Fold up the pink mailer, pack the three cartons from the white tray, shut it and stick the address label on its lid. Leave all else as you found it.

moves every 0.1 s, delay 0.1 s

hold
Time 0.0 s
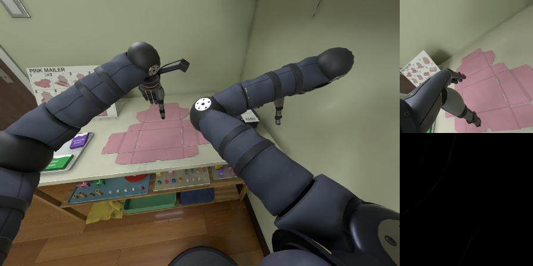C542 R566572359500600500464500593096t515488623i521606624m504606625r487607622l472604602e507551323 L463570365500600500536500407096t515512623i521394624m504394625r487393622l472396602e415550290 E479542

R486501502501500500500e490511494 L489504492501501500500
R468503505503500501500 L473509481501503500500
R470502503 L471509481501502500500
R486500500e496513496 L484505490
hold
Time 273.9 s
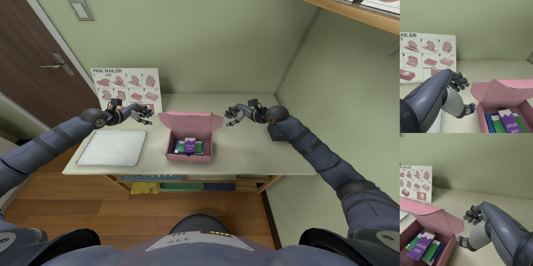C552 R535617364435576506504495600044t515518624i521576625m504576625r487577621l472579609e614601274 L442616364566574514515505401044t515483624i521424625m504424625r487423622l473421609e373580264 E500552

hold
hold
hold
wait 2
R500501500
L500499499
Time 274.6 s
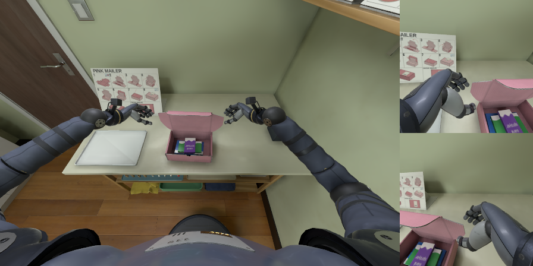C552 R535616365433574512513496599044t515518624i521576625m504576625r487577621l472579609e611604273 L442616364566574514515505401044t515483624i521424625m504424625r487423622l473421609e373580264 E500552

hold
hold
hold
R500502503498503501500 L504502515498503500500
R499504506496505501500 L510505529496505500500
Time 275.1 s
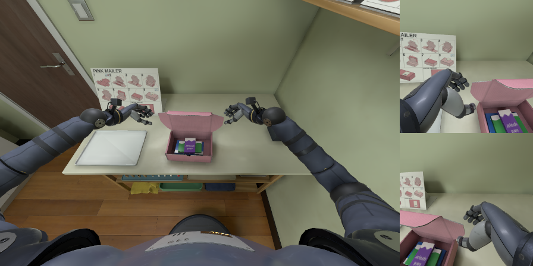C552 R535616366433574512513496599044t515518624i521576625m504576625r487577621l472579609e611604273 L442616365566574513515504401044t515483624i521424625m504424625r487423622l473421609e373579264 E500552

R493511508497505500500 L516511528496505500500e519511530
R487518507498503500500 L519518517
R481522505499501500500 L521522508499501500500
R479522503t500505500i500497500m500496500r500496500l500496500 L521523502t500496500i500504500m500503500r500504500l500503500
R486515501i500496500m500495500r500495500l500495500 L514515500t500495500i500505500m500504500r500505500l500504500
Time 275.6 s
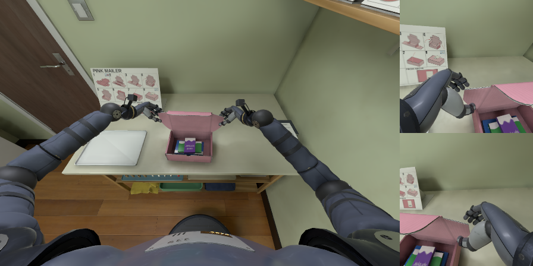C552 R528625369434574512519501598043t515518624i521576625m504576625r487577621l472579609e604608276 L452625375567574505508499400044t515482624i521424625m504424625r487423622l473421609e382586276 E500552

Rt500505500i500496500m500495500r500495500l500495500 L505506500t500495500i500505500m500504500r500505500l500504500
Rt500504500i500496500m500495500r500495500l500495500 Lt500496500i500505500m500504500r500505500l500504500
Rt500503500m500495500r500495500l500495500 Lt500496500i500505500m500504500r500505500l500504500
R500500500t500503500i500497500m500495500r500495500l500495500 Li500505500m500504500r500505500l500504500
Rt500503500i500497500m500495500r500495500l500495500 Lt500496500i500505500m500504500r500505500l500505500
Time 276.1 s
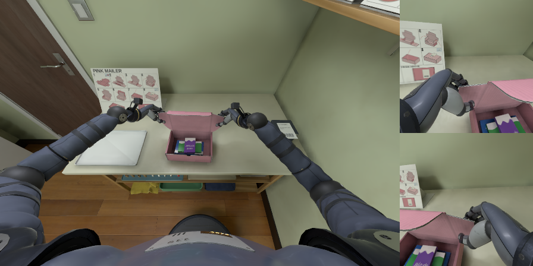C552 R526627369434574512519501598029t515525624i521570625m504567625r487568621l472570609e601611276 L454627375567574505509499400029t515475624i521432625m504431625r487432622l473428609e384589278 E500552

Rt500504500i500497500m500495500r500495500l500495500 Lt500496500i500505500m500504500r500505500l500505500
Rt500504500i500497500m500495500r500495500l500495500 Lt500496500i500505500m500504500r500505500l500505500
Rt500504500i500497500m500495500r500495500l500494500 Lt500496500i500505500m500504500r500505500l500505500
Rt500504500i500497500m500495500r500495500l500494500 Lt500496500i500505500m500504500r500505500l500506500
Rt500504500i500497500m500495500r500495500l500494500 Lt500496500i500505500m500504500r500505500l500506500
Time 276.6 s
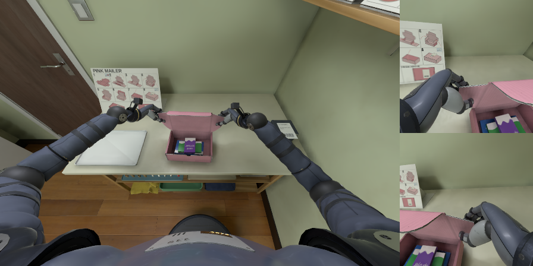C552 R526628369434574512519501598017t516530624i521565625m504559625r487560621l472561609e601611276 L454627375567574505509499400016t515470624i521440625m504437625r487440622l472436609e384589278 E500552

Rt499504500i500497500m500495500r500495500l500494500 Lt500496500i500505500m500504500r500505500l500506500
Rt499504500i500497500m500495500r500495500l500494500 Lt500496500i500506500m500504500r500500499l500506500
Rt500505500i500496500m500495500r500495500 Lt500501500i500506500m500504501r500499500l500506500
Rt500500499 Lt500501500m500504501
Rt500499500i500496501r501500500 Lm500505500
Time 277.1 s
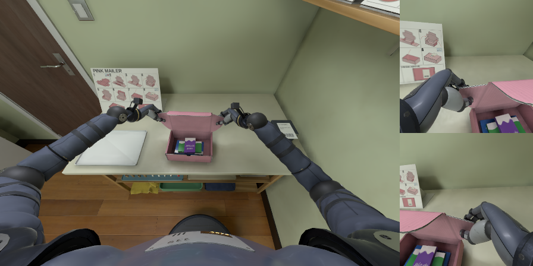C552 R526627369434574512519501598006t515535625i521560625m504552626r487553622l472553609e601611276 L454627375567574505509499400006t515467625i521448626m504443626r487441622l472446610e384589278 E500552

Ri500496501 Lt500498499m500501499r500501500
Ri500495500 Lt501484495i499508497m500503498r500503499
Ri500493500 Lt503471488i498514493m500507496r501505498
Rt501515495i499493497m500496498r500498499l500497500 Lt505464482i497521489m501510495r501506498l500504500
Rt503529488i498487493m501492496r500496498 Lt505466483r501506498
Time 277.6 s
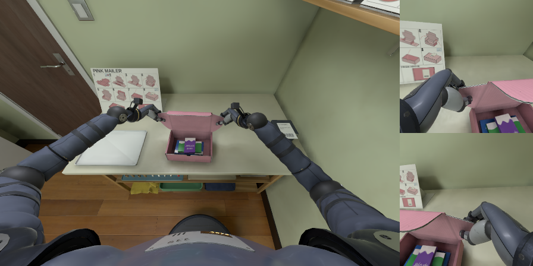C552 R526627369434574512519501598003t515534625i521553626m504551626r488553622l472552609e601611276 L454627375567574505509499400000t514462623i519451625m504447625r488443622l472447610e384589278 E500552

Rt505536482i498485491m501489494r500495498 Li499522489
Rt505533483m501488493
Ri498484492m500487493 Lt504468483
Rt503532483i495485492r501495498
hold
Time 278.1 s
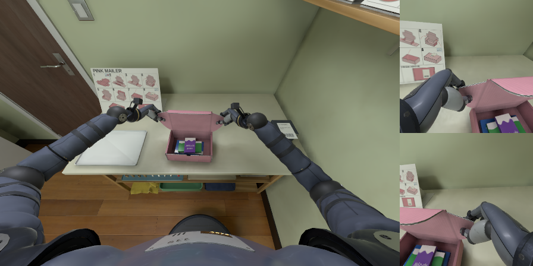C552 R526628369434574512519501598000t517539623i523550624m508551625r487552621l472550609e601611276 L454627375567574505509499400000t515461623i522451625m505448624r488445621l472451610e384589277 E500552

hold
R500499499500502500500 L500500499500498500500
R499500496500511501500 L500500495500490499500
R498500493500520502500m497487492 L500500490501481498500
R498499491501523503500 L501500487501476497500
